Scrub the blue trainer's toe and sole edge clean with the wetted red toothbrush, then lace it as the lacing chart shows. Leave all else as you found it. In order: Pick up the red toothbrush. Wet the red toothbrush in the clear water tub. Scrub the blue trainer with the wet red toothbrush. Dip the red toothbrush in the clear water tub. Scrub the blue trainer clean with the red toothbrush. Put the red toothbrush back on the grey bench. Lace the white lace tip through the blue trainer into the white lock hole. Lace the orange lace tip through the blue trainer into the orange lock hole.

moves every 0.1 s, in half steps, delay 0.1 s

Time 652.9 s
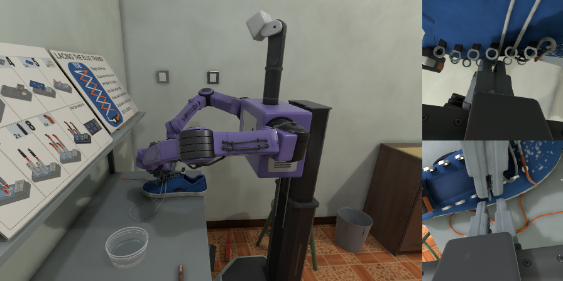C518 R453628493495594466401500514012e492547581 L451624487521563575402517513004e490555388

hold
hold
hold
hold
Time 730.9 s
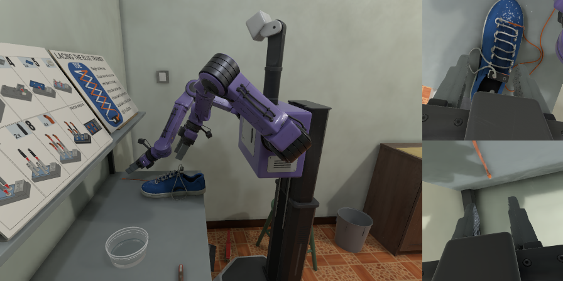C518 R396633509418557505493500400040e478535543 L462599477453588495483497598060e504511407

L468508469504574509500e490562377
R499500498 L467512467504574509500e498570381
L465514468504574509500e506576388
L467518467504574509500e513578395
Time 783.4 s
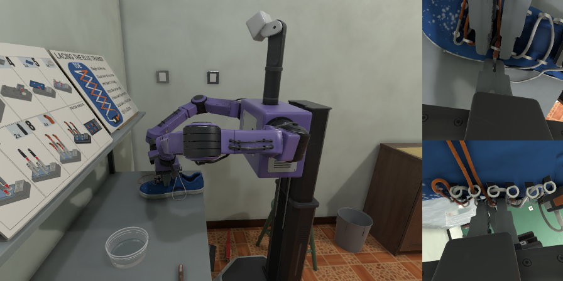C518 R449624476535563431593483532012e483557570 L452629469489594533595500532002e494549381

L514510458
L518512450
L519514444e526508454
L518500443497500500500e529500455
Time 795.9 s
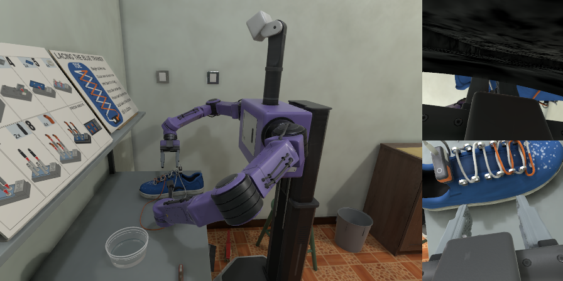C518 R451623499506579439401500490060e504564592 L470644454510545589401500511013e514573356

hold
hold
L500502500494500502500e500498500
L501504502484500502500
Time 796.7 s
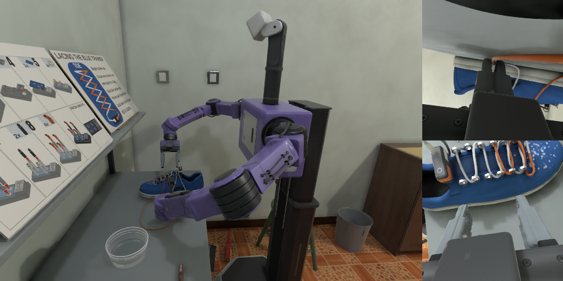C518 R451624499506579439401500490060e504564592 L470644454510552585401500511004e513570356

L500502500
hold
L500498500
L498474501
L494444505496498501500
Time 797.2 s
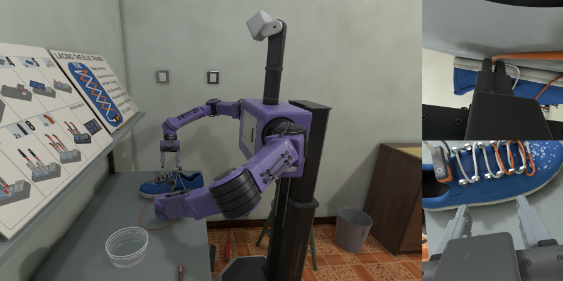C518 R451623499506579439401500490060e504564592 L470644454509553584401500511004e513570356

L475410513494496502500
L458392523493492500500e485432506
L443384534492490499500e478426518
L439390539490488497500e471428531
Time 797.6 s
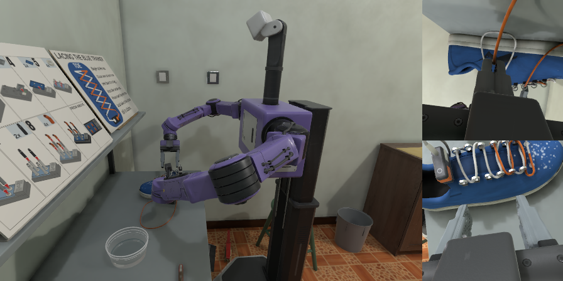C518 R451623499506579439401500490060e504564592 L465629457507556583400500508004e512561356

L445412550491490494500e465438540
L453438558491490491500
L466470569492492486500
L473494576493494483500
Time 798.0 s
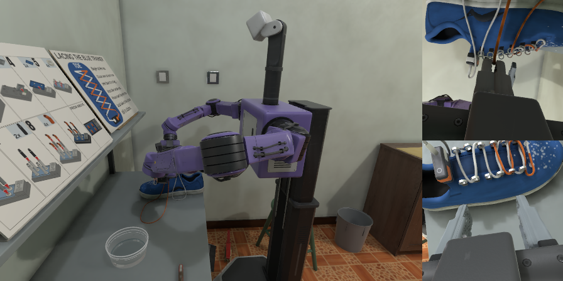C518 R451623499506579439401500490060e504564592 L456615465504560580400504502004e506550362

L478508580493494480500
L480512578494496482500
L488510555496496488500
L494506529498498494500
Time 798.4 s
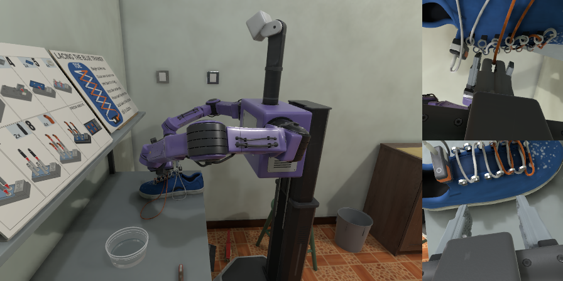C518 R451624499506579439401500490060e504564592 L452616478509562578401516499004e497547375

hold
hold
hold
hold
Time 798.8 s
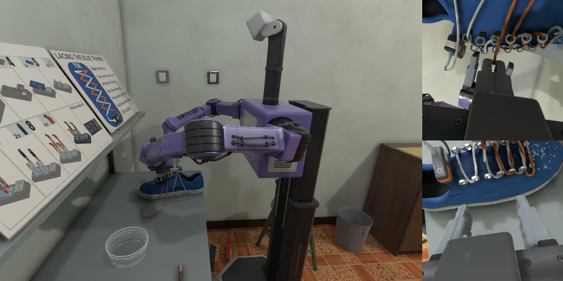C518 R451623499506579439401500490060e504564592 L451616480509563577401517498004e495547379

hold
R500500500500500500460 L501508502
R500500500500500500460 L501516504
R500500500500500500467 L500522507
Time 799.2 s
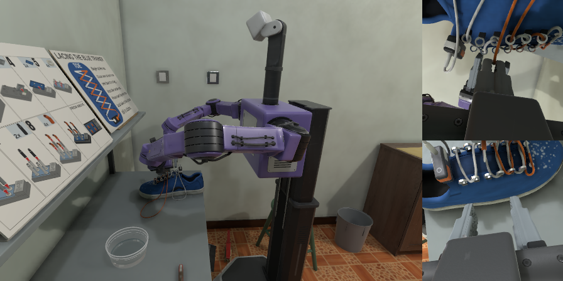C518 R451623499506579439401500490030e504564592 L451617481509563577401517498004e495547379

L499524508
R500500500 L499520506
R502500499503502500500 L499514506e497516502
R503504493513504501500 L500508507
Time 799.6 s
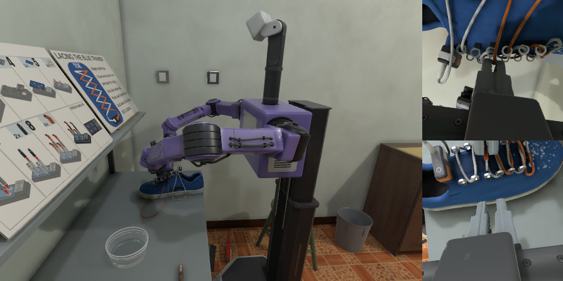C518 R451624499506579439401500490012e504564592 L451621482510563577402517498004e494550380

R503508488526508501500 L500504510
R504510485536510502500 L502504513
R504508482540510504500 L500504514
R504508485536510502500 L502504516
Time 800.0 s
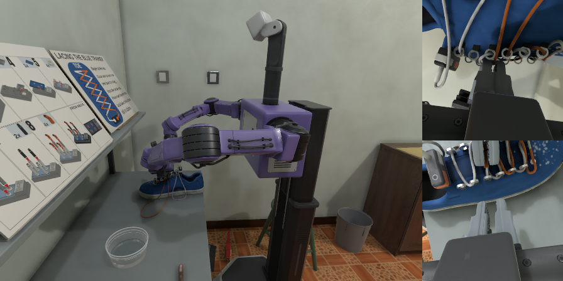C518 R451625497504587451400501494012e501562590 L451622484509563577401517498004e493551381

R502508486528508502500 L500502514
R502508486518506502500 L500502514
R501506484 L501502512
R502508486 L500502510
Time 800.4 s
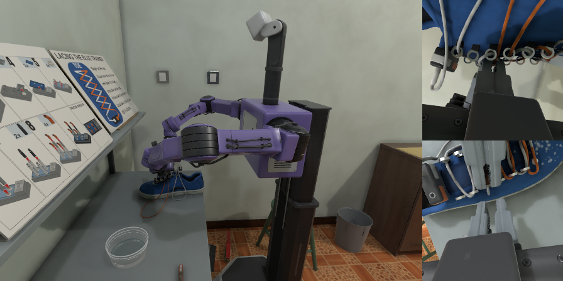C518 R452626494501594465400500499012e495559585 L451622486509563577401517498004e492551383

R501506487 L500502507
R500504490
R499502496
hold
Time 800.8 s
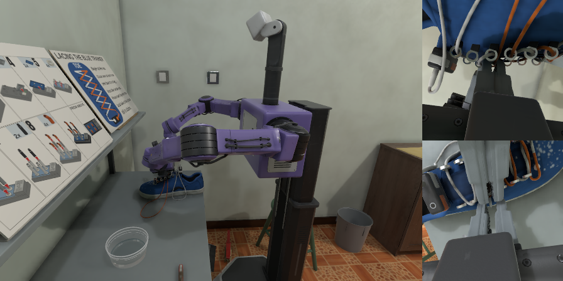C518 R452627492500594465400500499012e493558583 L451623487509563577401517498004e492552384

hold
R500500500500500500488
hold
hold
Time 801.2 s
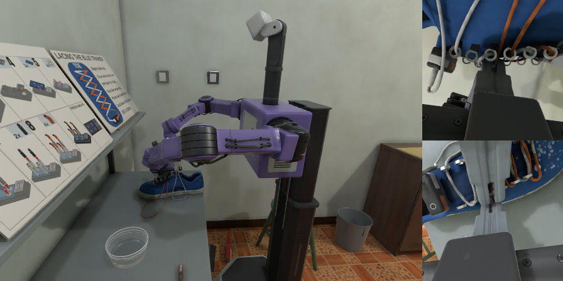C518 R452627492501594465400500499002e493559583 L451623487509563577401517498004e492552384

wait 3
L500500500499502498510
L500500500499502498508
hold
L500500500500500500500
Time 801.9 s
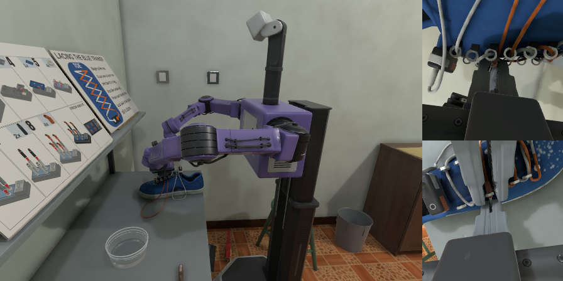C518 R452627492500594465400500499002e493559583 L451623487510563577402517498012e492552385

R501500504
R501502512
R501504522
R501506529
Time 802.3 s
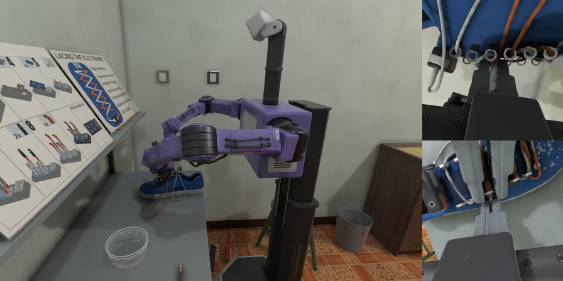C518 R452628493500594465400500499002e493559583 L451623487510563577402517498012e492552385

R500508537
R500510544
R500512552e534510530
R500514559e537514530
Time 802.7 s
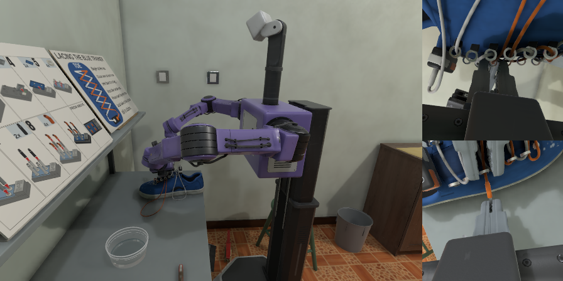C518 R452629500500594465400500499002e496559587 L451623487510563577402517498012e492552385

R499500560503500500500
R496476560505500504500
R491440549511502509500
R483402534520502515500
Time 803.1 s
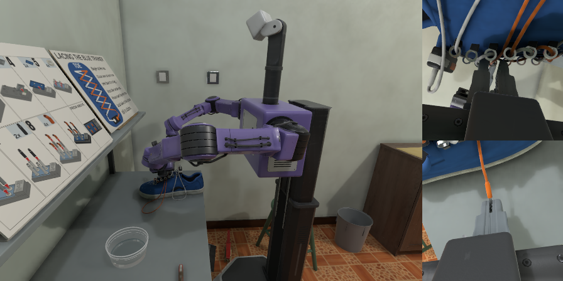C518 R451628510499594467400499499002e503560592 L451623487510563577402517498012e492551385

R478372521527504520500
R478358514526506523500
R481352508523506525500e497454492 L500488497
R486350505517506527500e505454497 L497466492
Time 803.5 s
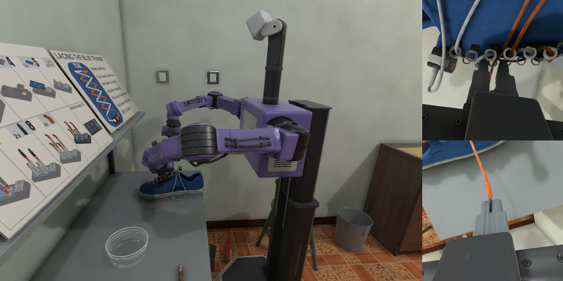C518 R448607514487597480401487501002e505552593 L451623487510563577402517498012e492551385

R491350501511504529500e506456495 L496446488
R494348499507504530500e509452496 L496434484
R496348498507504530500e508452494 L496434478501496504500
R494348499507506530500e506450491 L499438468501490512500
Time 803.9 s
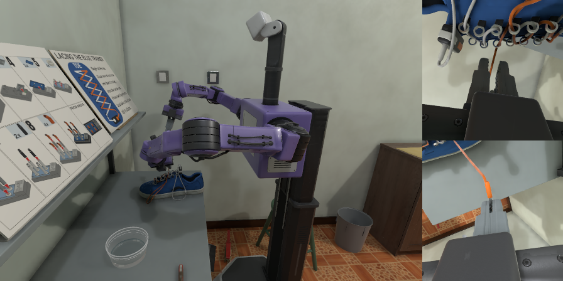C518 R446582515470595487405470502002e506545592 L451614485509563577401517498012e493547383

R494348499505506531500 L504444458502482520500
R494346499504506529500 L511448450503474528500
R496346498504506529500 L515458455501476526540
R497346500505504531500e505444477 L512474472502484516540
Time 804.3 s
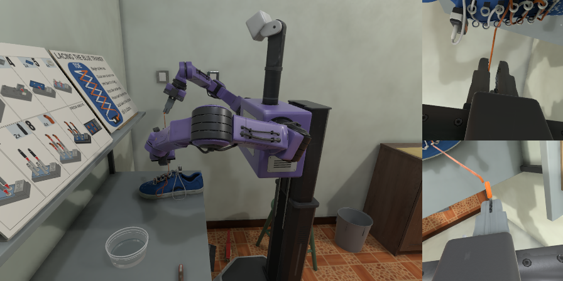C518 R445556514454588491411454504002e507536590 L451604478493562578401505487012e500538375

R497348500505504531500e503446473 L506490488500494507540
R496350501505504531500e503448470 L500500497501500502540
R494360502504506526500e503448470 L497500500500500500533
R497376502504504522500e505454472
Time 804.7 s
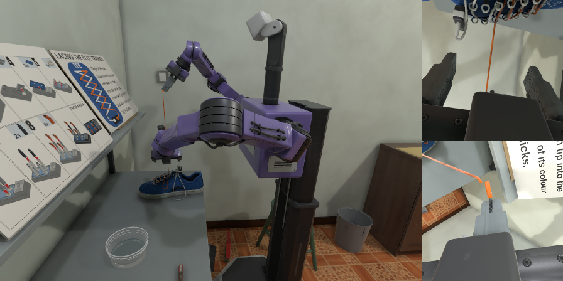C518 R444530515439579495421439504002e508527586 L452602476486561578402500483094e504534371

R500398503
R500422507501502509500
R499448508
R497472507
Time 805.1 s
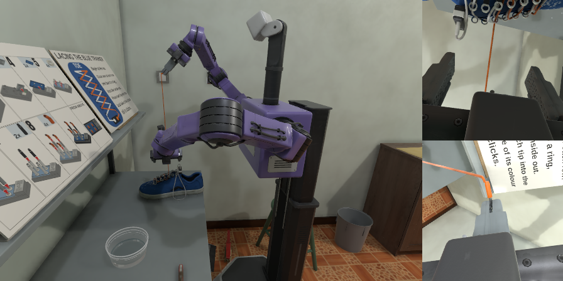C518 R444513515433574497426433505002e509519582 L452602475486561578402500482094e504534371

hold
hold
hold
hold
hold
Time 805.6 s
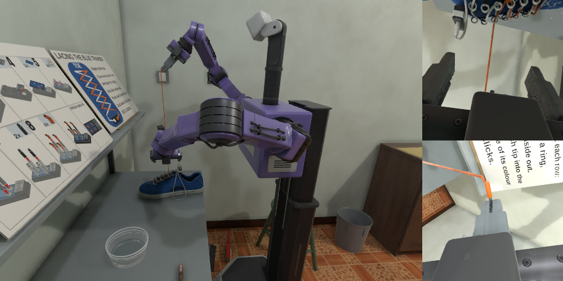C518 R443511516432574497426433505002e509518581 L452602476486561578402500482094e504534371

hold
hold
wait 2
R484552499497502490500 L503506493492520516466
R469604495494504482500e478536511 L507510485483540532500
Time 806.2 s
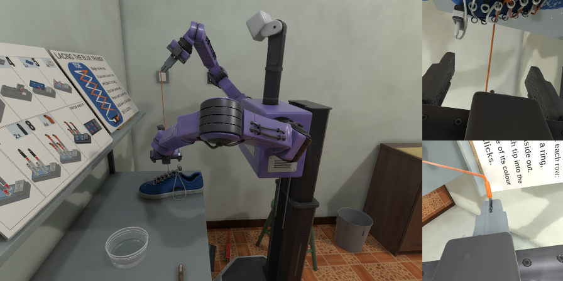C518 R443511516433574497426433505002e509518581 L452602476486561578402500483094e504534371

R457646494493506473500e469552515 L506514478477556544500
R452654495492506471500e468556513 L504514475474560546500
R452656495492506471500e469552508 L504516475474562546500
R458654496492506471500e470552507 L507514475475560547500
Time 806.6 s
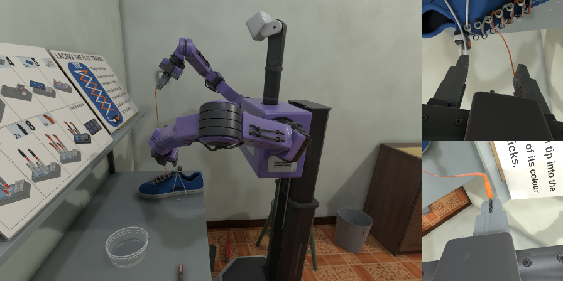C518 R436534515444583496417445510002e505525583 L453604472494569572404476515060e504535370

R461650501490510473500e472552505 L507514475475560547500
R461646508487516475500e479552508 L506514474475560547500
R465636523485526479500e491548514 L503514476475560547500
R471624538481536484500e501550522 L504514478475560547500
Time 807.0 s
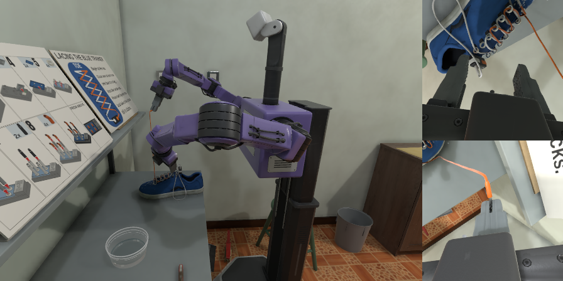C518 R429560515458590494411459519002e500533584 L454607468497578563426456551060e504536370

R479610557476548487500 L505514479475560547500
R485600572474558491500 L506514481478560548500e500504497
R495592582473564493500 L505516487481562548500e499510496
R502590585474568491500 L505516489483562549500e501514492
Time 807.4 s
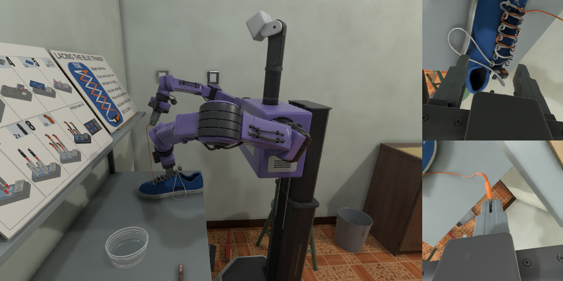C518 R425579525463593493418471549002e502542588 L455609464495585553464449578060e504535370

R510586576476572490500 L504516492487562547500
R518584563479572488500 L506518495489562547500
R538580546482574486500 L507518500491564546500
R558580532486572483500 L510518503492564547500
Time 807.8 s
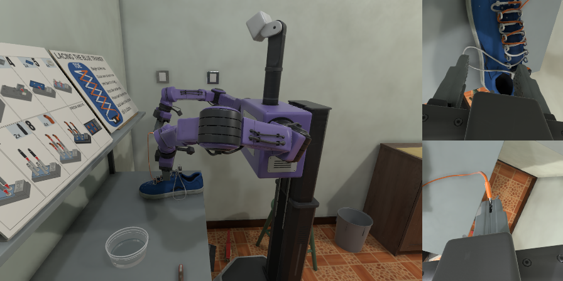C518 R427594537466594495444484582002e509548595 L456612463489586549510452587060e504538369

R574578518489572481500 L509520506494564546500e501532484
R587578509489572478500 L510520507497566547500e503538480
R594576504490574475500 L510520510498566546500e503542480
R596576500489574474500 L510520510498566546500e504538482
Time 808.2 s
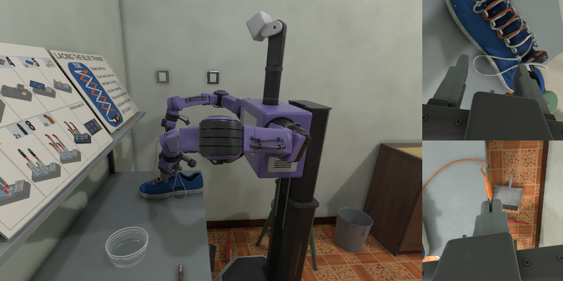C518 R440607541475597501483495598002e514551598 L457616464485584551554464576060e504542366

R596576500490574473500 L511520512498566546500e504538485
R594576497491574474500 L513520511497566547500e503538488
R587576487490574475500 L513520511497566547500e505538487
R573574475489574478500 L511520509497562544500e505536489
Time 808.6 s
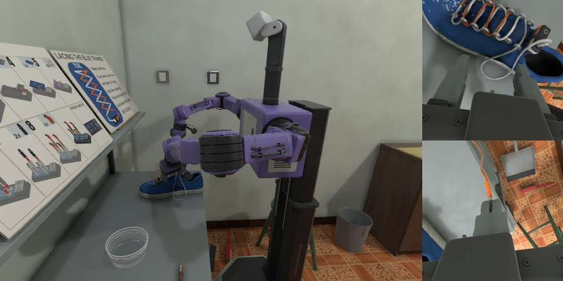C518 R456621541491600503526500597002e517554600 L459619466483581556586484548060e505549364

R551574451490574483500 L507514507498544531500e503528493
R530574432491574487500 L504508502499524516500e502514496
R510574411491576491500
R499572402493576493500e414508449
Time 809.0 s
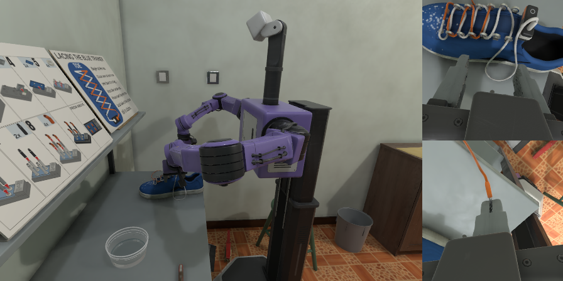C518 R465633532501600499565500576002e514555598 L460621467484579559597500526060e505554363

R496564402492568496500
R499552410493558497500
R506538422494544499500
R511524436497532500500
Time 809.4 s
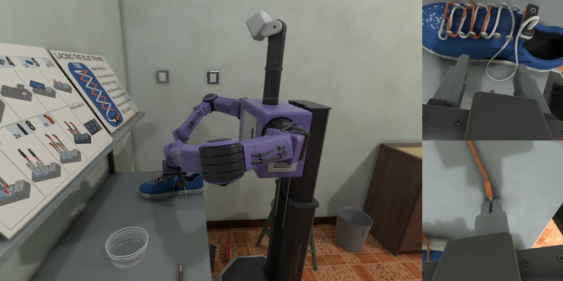C518 R465644516504600495589499546002e500557589 L460622467484579559597500525060e505554363

R510512459498518501500
R505504479
R503502493
hold
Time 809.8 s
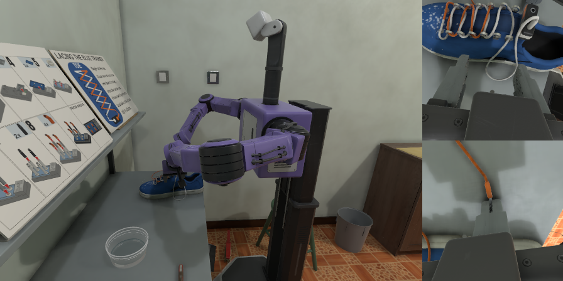C518 R466646510503600494593500536002e494557584 L460622467484579559597500525060e505554363

hold
hold
R500502500500500500512 L500500500
hold
hold
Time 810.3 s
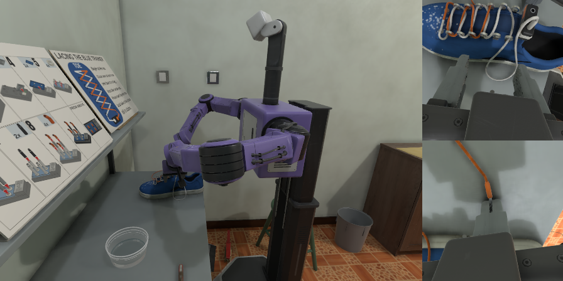C518 R466646510502600494593500535008e494557584 L460622467484579559597500526060e505554363

hold
R498486501497500500526
R497464507494500499500
R493454515483500493500
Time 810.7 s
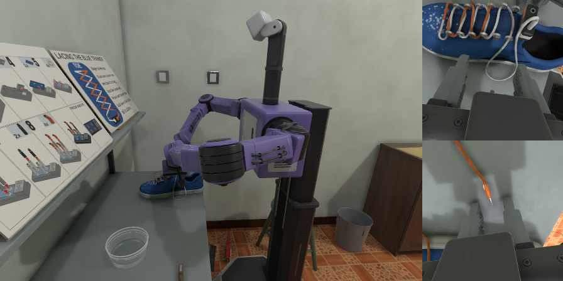C518 R466646510503600494593500536040e494557584 L460622467484579559597500526060e505554363

R493460525465500486500e562514556
R487472534448500478500
R486480539436500477500
R483480542431500476500
